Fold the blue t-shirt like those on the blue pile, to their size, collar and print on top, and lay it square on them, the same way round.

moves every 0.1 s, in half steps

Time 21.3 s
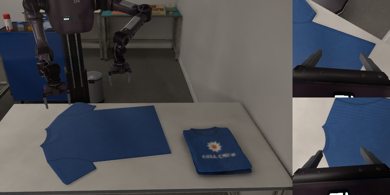C530 R380692558500600500592500540110e342646638 L462686616500600500592500540110e498588673

R497498501 L497498501
B502502499
B508509495
B516518489
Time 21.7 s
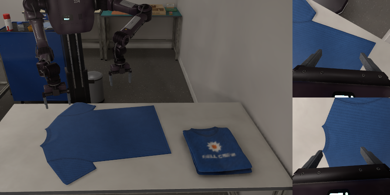C530 R380691557500600500592500538110e343646637 L463685614500600500592500539110e499588672

B523526484
B530533481
R508500502 L508502502 B536539478
B540543475
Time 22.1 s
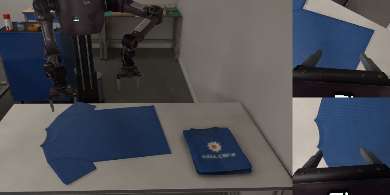C530 R392692549500600500595500533110e358646632 L478686601500600500594500533110e515588658

B542545473
B543546472
B543546472
B541545473
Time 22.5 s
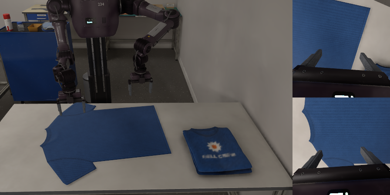C530 R406692538500600500597500524110e378646624 L496686582500600500597500524110e538588636

B538541475
R496498503 B533536478
B527530482
B520523487
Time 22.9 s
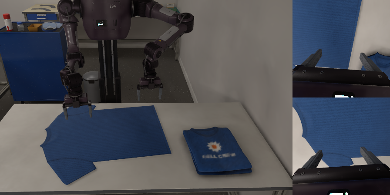C530 R415692529500600500598500518110e394646617 L508686567500600500598500518110e554588617

L493496505 B513514492
B506506496
hold
hold
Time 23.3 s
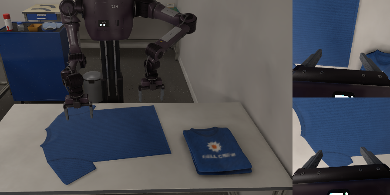C530 R416692528500600500599500517110e398646615 L509685565500600500599500517110e558588613

hold
hold
hold
hold
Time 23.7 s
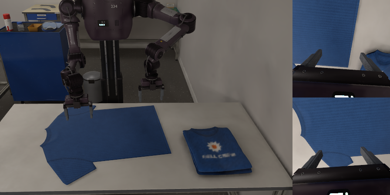C530 R416692528500600500599500517110e398646614 L509686565500600500599500517110e557588613

hold
hold
hold
R498496499
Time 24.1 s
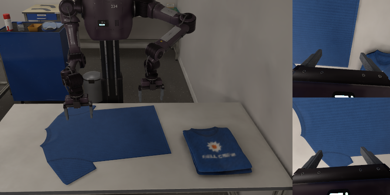C530 R416692528500600500599500517110e398646615 L509685565500600500599500517110e558588613

R500492491495498502500
R502484479486494504500
R505476469481490506500
R509468462477486506500
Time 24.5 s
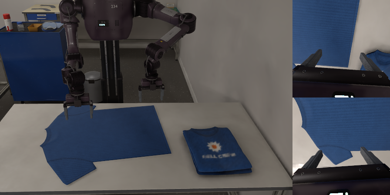C530 R417688522497599489597506522110e395646613 L509686565500600500599500517110e558588613

R516462458472482505500
R524458456468476505500
R534454459467472507500
R544454469467468507500e452484467
